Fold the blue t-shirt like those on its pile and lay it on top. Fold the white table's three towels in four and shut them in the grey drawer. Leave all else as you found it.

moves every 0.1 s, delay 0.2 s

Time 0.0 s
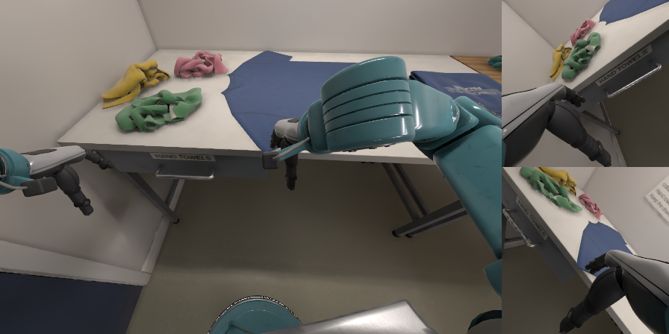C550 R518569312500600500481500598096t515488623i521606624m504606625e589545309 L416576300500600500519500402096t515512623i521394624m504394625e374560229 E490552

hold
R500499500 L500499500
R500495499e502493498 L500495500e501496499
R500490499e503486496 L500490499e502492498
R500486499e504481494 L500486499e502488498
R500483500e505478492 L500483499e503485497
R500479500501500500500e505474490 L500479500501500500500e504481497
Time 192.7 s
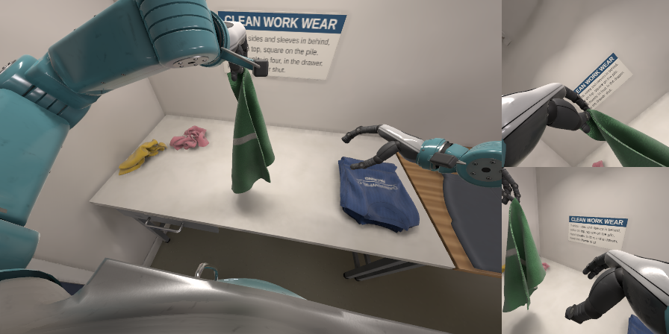C548 R569578335436574519499474596071t515504624i521589625m504590626e634551238 L494535354508587549486550414000t516442618i522432624m505463620e417530316 E510550

hold
hold
hold
hold
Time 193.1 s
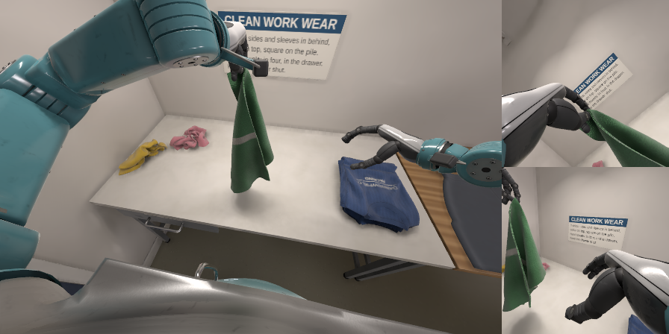C548 R569578335436574519499474596071t515504624i521589625m504590626e634551238 L494535354508587549486550414000t516442618i522432624m505463620e417530316 E510550

hold
hold
hold
hold
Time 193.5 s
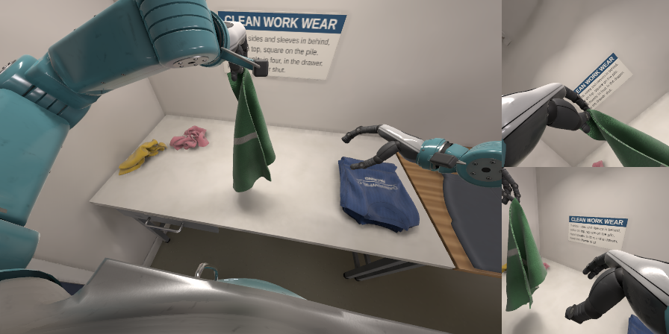C548 R569578335436574519499474596071t515504624i521589625m504590626e634551238 L494535354508587549486550414000t516442618i522432624m505463620e417530316 E510550

hold
hold
hold
hold
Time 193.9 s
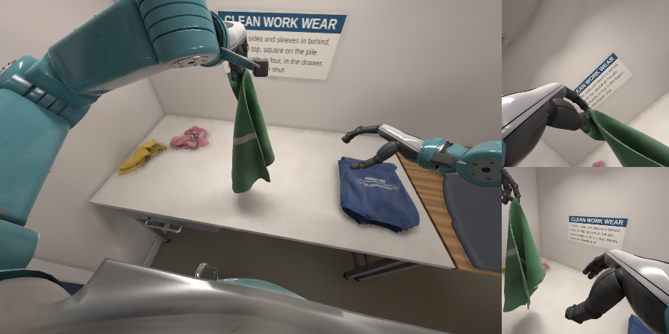C548 R569578335436574519499474596071t515504624i521589625m504590626e634551238 L494535354508587549486550414000t516442618i522432624m505463620e417530316 E510550

hold
hold
hold
hold
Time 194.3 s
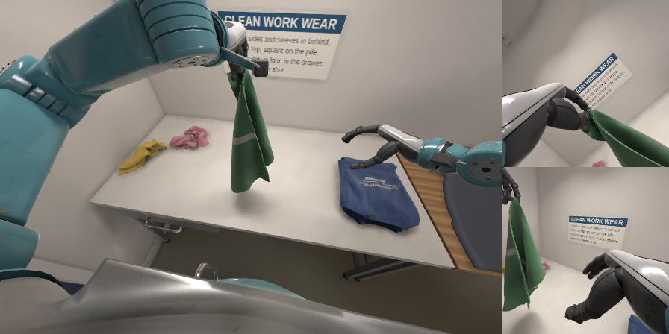C548 R569578335436574519499474596071t515504624i521589625m504590626e634551238 L494535354508587549486550414000t516442618i522432624m505463620e417530316 E510550

hold
hold
hold
hold
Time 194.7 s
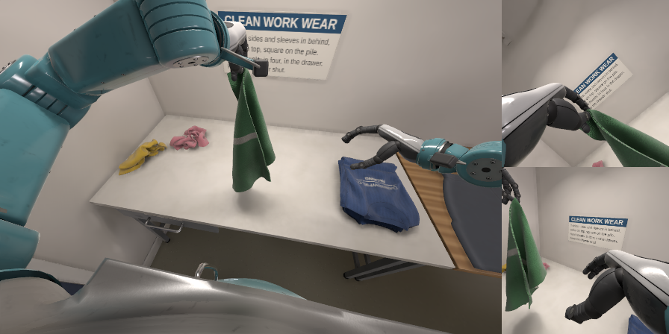C548 R569578335436574519499474596071t515504624i521589625m504590626e634551238 L494535354508587549486550414000t516442618i522432624m505463620e417530316 E510550

hold
hold
hold
hold
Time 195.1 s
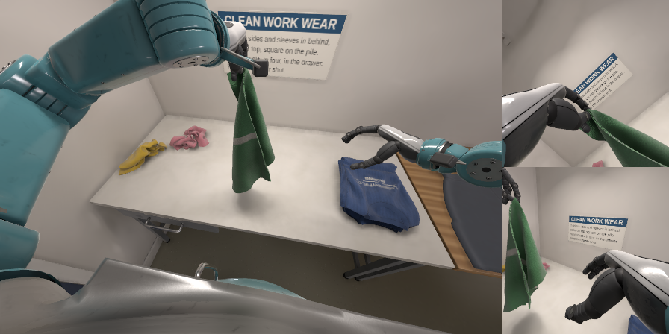C548 R569578335436574519499474596071t515504624i521589625m504590626e634551238 L494535354508587549486550414000t516442618i522432624m505463620e417530316 E510550

hold
hold
hold
hold
